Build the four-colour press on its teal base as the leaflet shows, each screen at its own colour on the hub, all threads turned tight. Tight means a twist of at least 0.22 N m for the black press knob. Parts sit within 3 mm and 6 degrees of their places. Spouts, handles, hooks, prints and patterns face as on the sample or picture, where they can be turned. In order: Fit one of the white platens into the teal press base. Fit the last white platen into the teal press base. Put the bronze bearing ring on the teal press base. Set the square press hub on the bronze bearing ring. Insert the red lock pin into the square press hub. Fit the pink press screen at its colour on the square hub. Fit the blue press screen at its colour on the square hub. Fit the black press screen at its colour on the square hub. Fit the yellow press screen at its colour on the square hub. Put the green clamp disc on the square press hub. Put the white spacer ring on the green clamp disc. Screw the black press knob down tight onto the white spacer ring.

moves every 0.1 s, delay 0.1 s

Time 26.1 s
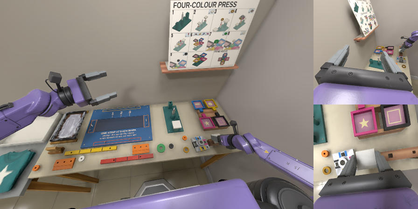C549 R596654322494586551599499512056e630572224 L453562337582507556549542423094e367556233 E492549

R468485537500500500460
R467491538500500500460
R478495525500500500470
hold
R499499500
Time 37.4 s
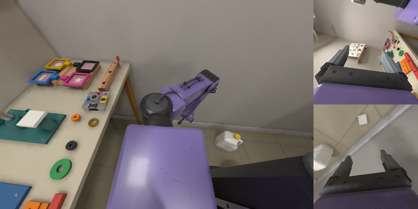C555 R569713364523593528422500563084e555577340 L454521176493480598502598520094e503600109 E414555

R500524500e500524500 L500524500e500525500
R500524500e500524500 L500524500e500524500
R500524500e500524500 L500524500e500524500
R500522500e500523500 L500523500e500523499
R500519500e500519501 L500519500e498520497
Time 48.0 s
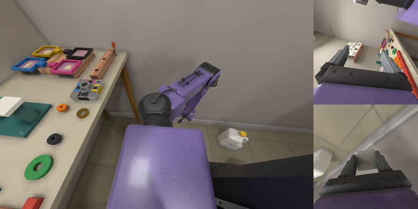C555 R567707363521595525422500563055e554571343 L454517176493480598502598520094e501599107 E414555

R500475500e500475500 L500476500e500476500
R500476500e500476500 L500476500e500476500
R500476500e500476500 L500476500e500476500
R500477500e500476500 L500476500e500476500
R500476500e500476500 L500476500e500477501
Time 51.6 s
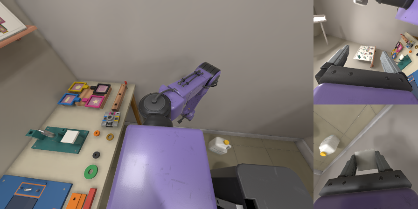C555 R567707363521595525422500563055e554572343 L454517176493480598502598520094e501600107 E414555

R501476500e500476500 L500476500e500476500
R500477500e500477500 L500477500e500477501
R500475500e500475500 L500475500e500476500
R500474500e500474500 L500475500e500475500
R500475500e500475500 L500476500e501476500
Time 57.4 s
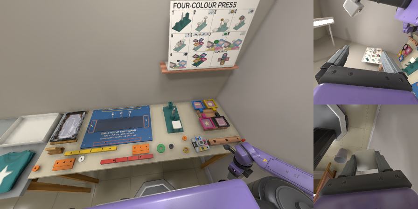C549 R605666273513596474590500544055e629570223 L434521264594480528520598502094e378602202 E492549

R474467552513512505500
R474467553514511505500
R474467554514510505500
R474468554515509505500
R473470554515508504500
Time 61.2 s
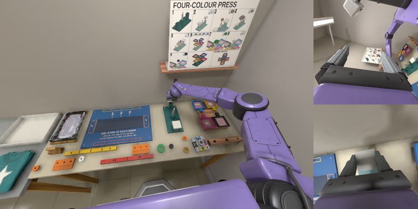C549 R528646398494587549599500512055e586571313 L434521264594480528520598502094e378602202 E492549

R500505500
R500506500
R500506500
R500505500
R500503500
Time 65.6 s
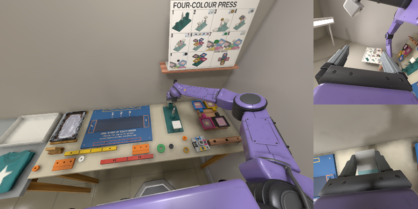C549 R528647398494587549599500512055e585571313 L434521264594480528520598502094e378602202 E492549

R500500497
R501503498
R501505499
R501506499
R500505500
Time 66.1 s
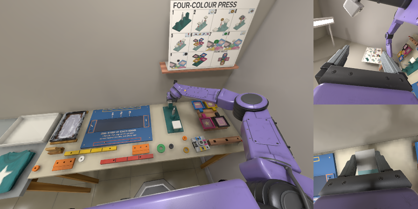C549 R528648397494587549599500512055e586571313 L434521264594480528520598502094e378602202 E492549

R500503500
R500502500
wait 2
R500499500
R500497500
R500494501
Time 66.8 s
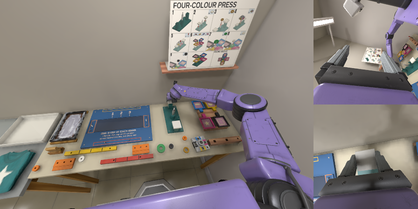C549 R528649397494587549599500512055e586572313 L434521264594480528520598502094e378602202 E492549

R500492501
R500493503
R499496504
R499500504
R499503503
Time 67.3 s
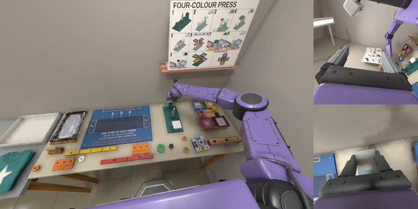C549 R528647398494587549599500512055e586571313 L434521264594480528520598502094e378602202 E492549

R500505502
R500506501
R500505500
R500504499
hold
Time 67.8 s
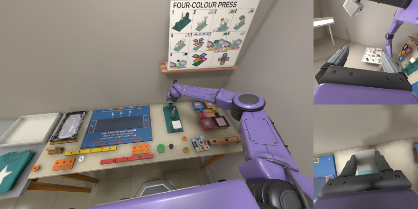C549 R528649399494587549599500512055e584572314 L434521264594480528520598502094e378602202 E492549

hold
hold
R500499500
R500498500
R500496500
R500495499
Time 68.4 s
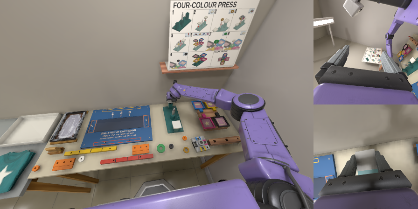C549 R528649399494587549599500512055e585572314 L434521264594480528520598502094e378602202 E492549

R501496498
R501498498
R501501498
R500503499
R500505499
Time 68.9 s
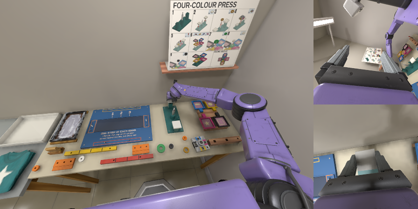C549 R528648398494587549599500512055e585571314 L434521264594480528520598502094e378602202 E492549

R500506500
R500505500
R500504500
hold
hold
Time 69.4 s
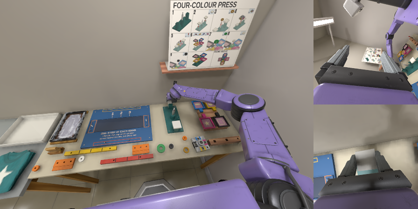C549 R528650398494587549599500512055e585572314 L434521264594480528520598502094e378602202 E492549

R500500500
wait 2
R500503500
R500507500
R500512500
R500514500
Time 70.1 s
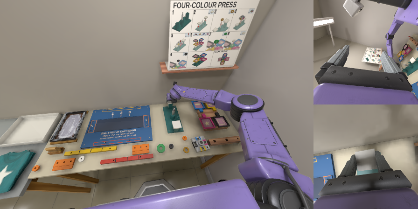C549 R528652398494587549599500512055e585573314 L434521264594480528520598502094e378602202 E492549

R500512500
R500508500
hold
R500501500
hold
hold
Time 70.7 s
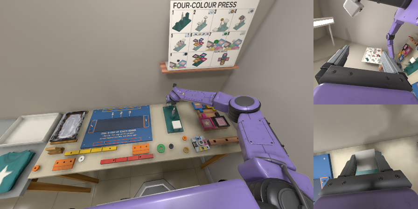C549 R528655398494587549599500512055e584575314 L434521264594480528520598502094e378602202 E492549

R500501500500500500511
hold
hold
hold
R500498500
R500496500
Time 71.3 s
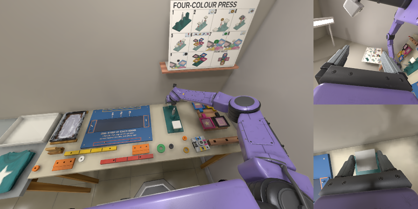C549 R528656398494587549599500512066e584575314 L434521264594480528520598502094e378602202 E492549

R500492500
R500488500
R501483497500499500500
R502481490500497500500
R505480479501493500497
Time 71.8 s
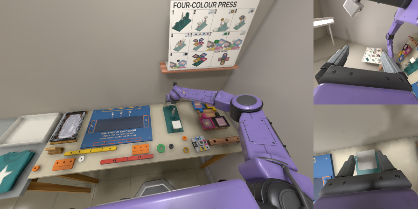C549 R528652398494587549599500512066e585573314 L434521264594480528520598502094e378602202 E492549

R508481464501488500500
R511483451501483500500
R512485442501480501500
R512491438501479501500
R512498436501479501500
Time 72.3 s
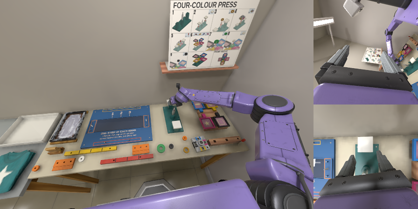C549 R531644382485586549595500531063e601567305 L434521264594480528520598502094e378602202 E492549

R512506435501478501500e543507458
R513511435501478501500
R513514435501478501500
R513515435501478501500
R512517435501478502500
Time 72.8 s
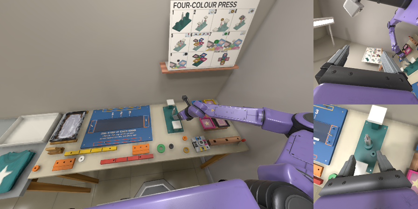C549 R537645354468584543580500560063e620569287 L434521264594480528520598502094e378602202 E492549

R512518435501479502500
R513521437501479502500
R513524438501480501500
R512526442500481501500
R510526447500483501500
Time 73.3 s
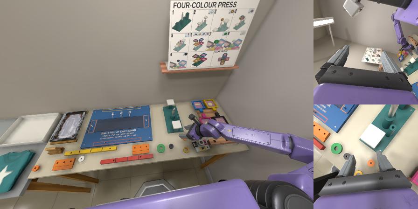C549 R543653326454583533557499582063e630574264 L434521264594480528520598502094e378602202 E492549

R508521458500486501500
R506515471500490501500
R504508484500494501500
R502505493
hold
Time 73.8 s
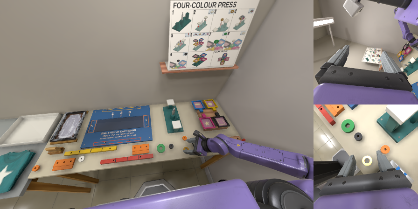C549 R546661309448582524541499591063e632575251 L434521264594480528520598502094e378602202 E492549

hold
hold
R500503500500500499488
R500508501
R500515501
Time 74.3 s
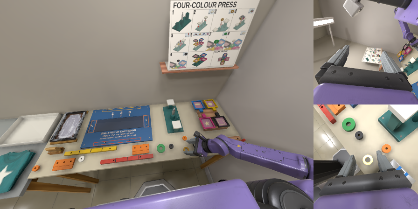C549 R546663308447582523539500592063e632575251 L434521264594480528520598502094e378602202 E492549

R500521501499500500500
R500523501
R500521501
R500515500
R500509500
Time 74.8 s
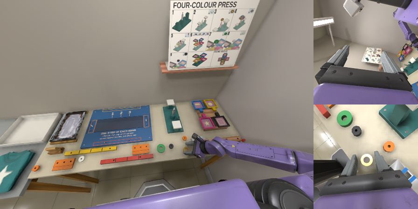C549 R546671308447582522539500592051e631575259 L434521264594480528520598502094e378602202 E492549

hold
R500501500
R500500500500501500460
R500500500500500500460
R500500500500500500464
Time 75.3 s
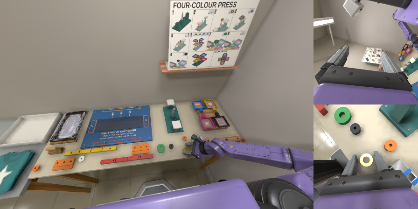C549 R546673308447582523539500592036e631576261 L434521264594480528520598502094e378602202 E492549

hold
R500499500
R500494501
R499487504500501500500
R497476511500503500500
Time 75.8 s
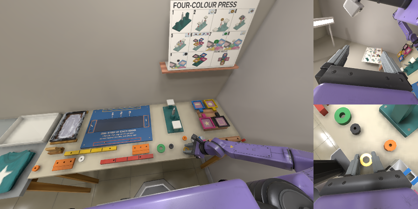C549 R546672308448582523539500592035e631575261 L434521264594480528520598502094e378602202 E492549

R494466519500505500500
R491460531500507500500
R489458540500509500500
R488460547500511500500
R487462550501512500500
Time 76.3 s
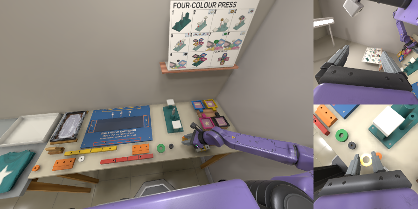C549 R543657320450582527548500588035e631575260 L434521264594480528520598502094e378602202 E492549

R486466552501513500500
R486469554501513500500e486489540
R485472556500513500500e483490541 Le499501501
R486474557500513500500e480490541
R485476557500514500500
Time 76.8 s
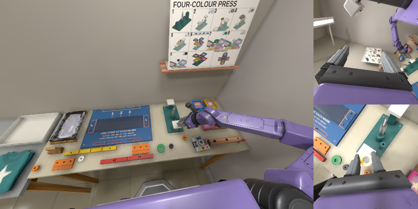C549 R537642344457582536564500577035e626569276 L434520264594480528520598502094e378602202 E492549

R486479556501514500500
R487484550501512500500
R490489542501510500500
R492495532501508500500
R495498523501506500500
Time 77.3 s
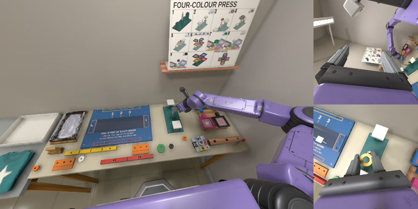C549 R531635366464582544577500563035e616565292 L434521264594480528520598502094e378602202 E492549

R497500514
R500500507500502500500
hold
hold
R500500500
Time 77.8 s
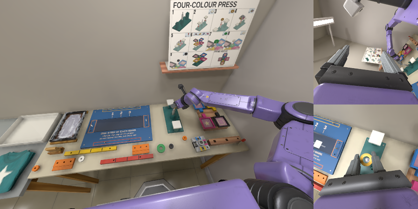C549 R530635371466582546580500560035e612565296 L434521264594480528520598502094e378602202 E492549

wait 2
R500504500
R500508499
R501515499
R500520499
R500521500
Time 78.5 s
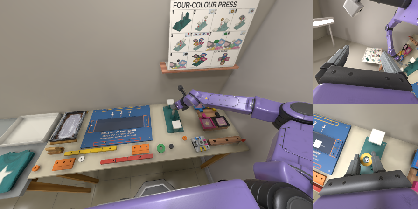C549 R530638371466582546580500560035e611565297 L434521264594480528520598502094e378602202 E492549

R500520500
R500518500
R500520499
R500523499
R500525500
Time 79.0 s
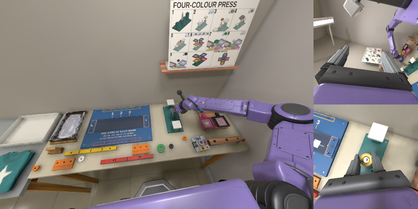C549 R530647371466582546580500560035e610569299 L434521264594480528520598502094e378602202 E492549

R500526500
R500523500
R500518500
R500511500
R500505500
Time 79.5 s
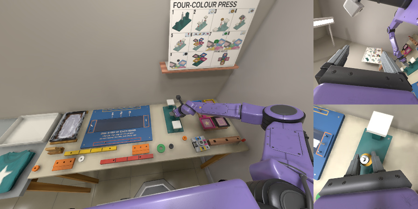C549 R530658371466582546580500560035e607573300 L434521264594480528520598502094e378602202 E492549

hold
hold
R500501500500500500500
hold
R500501500500500500511
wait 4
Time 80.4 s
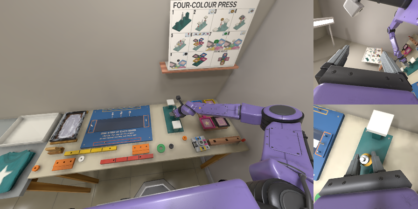C549 R530658371466582546580500560035e607573301 L434521264594480528520598502094e378602202 E492549

hold
hold
R500498500
R500496500
R500492500
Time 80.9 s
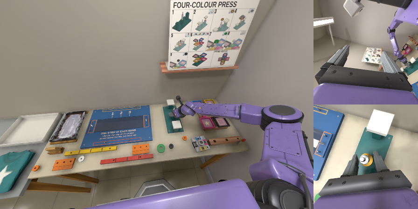C549 R530658371466582546580500560046e607573301 L434521264594480528520598502094e378602202 E492549

R501489499
R503483496
R506479492
R513475483
R521477473499501499517
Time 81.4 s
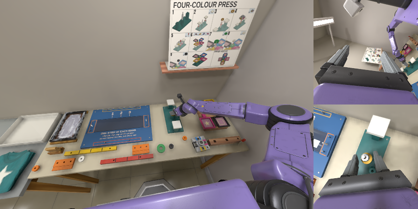C549 R531651369466582546580500560046e610571299 L434521264594480528520598502094e378602202 E492549

R530484462
R536494455498501499500
R540502450498501499500
R541507449498501499500
R541510448498501499500
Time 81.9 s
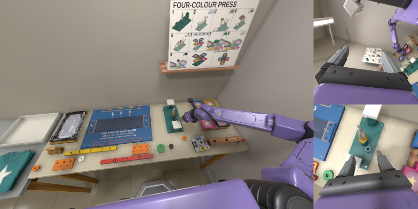C549 R545647352468583545581500558063e623569282 L434521264594480528520598502094e378602202 E492549

R540513448498501499500
R540515448498501499500
R539517449498501499500e509509429
R537516453498501499500
R533515459
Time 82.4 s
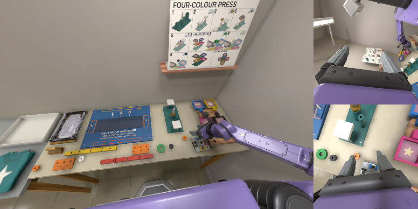C549 R563652330469584544582500557063e632575251 L434521264594480528520598502094e378602202 E492549

R525511470499501499500
R516507481
R508504490499500499500
hold
hold
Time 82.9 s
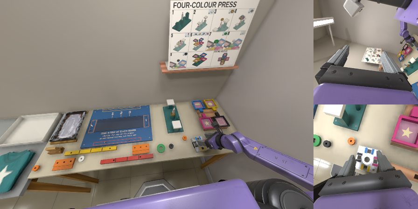C549 R572656319471585543582500557063e632574233 L434521264594480528520598502094e378602202 E492549

hold
hold
R500503500500501500486
R499508500
R499516500
R500521500
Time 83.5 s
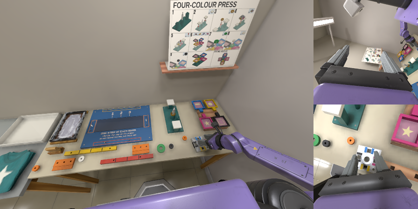C549 R572657319471586543583500556049e632574233 L434521264594480528520598502094e378602202 E492549

R500523500
R500520500
R500515500500501500500
R500509499
R500504500
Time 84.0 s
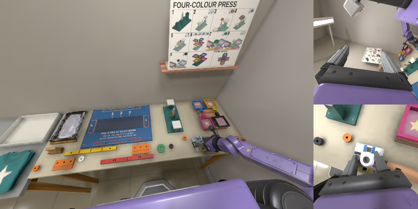C549 R571666319471586543583500556049e632576239 L434521264594480528520598502094e378602202 E492549

hold
hold
hold
R500500500500500500460
R500500500500500500460
R500500500500500500460
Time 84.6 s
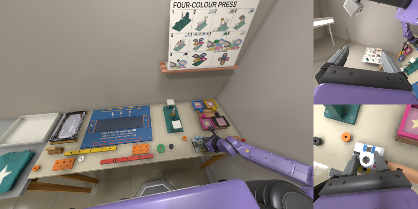C549 R571667319472586543583500555049e632576239 L434521264594480528520598502094e378602202 E492549

hold
R500498500
R500494500
R500487500
R500479500
R498472502
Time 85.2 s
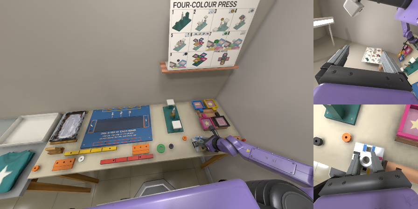C549 R571666318472586543583500555033e632576238 L434521264594480528520598502094e378602202 E492549

R494468506
R487466516
R478467528500501500500
R470467538
R466467544500502500500
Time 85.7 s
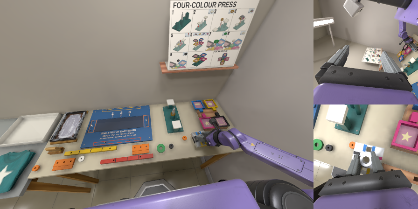C549 R568652323472586543584500555033e632575239 L434521264594480528520598502094e378602202 E492549

R464466546501502500500
R463466546501502500500
R463466546501502500500
R463467546
R463470547501502500500
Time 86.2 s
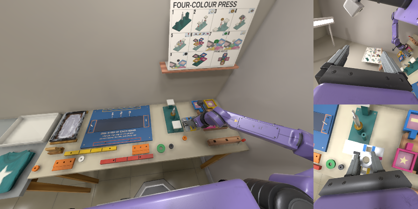C549 R552638343473586544585500552033e629571267 L434521264594480528520598502094e378602202 E492549

R463475547501502500500
R464483545501502501500e468489549
R468491541
R474497532500501501500
R482499524501501500500
